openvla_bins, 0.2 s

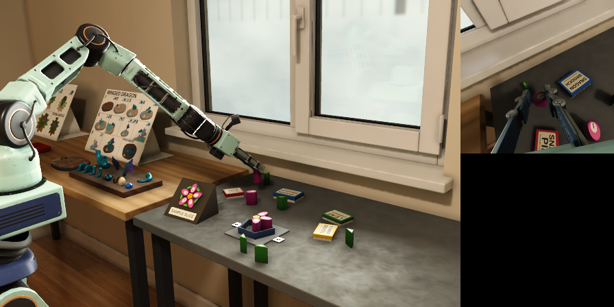R 81 38 1549, 69 49 53, 49 21 -84, 32. Base. Camera 1343, -4 -96 -27

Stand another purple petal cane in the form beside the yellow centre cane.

124 121 96 128 128 128 1 128 128 128
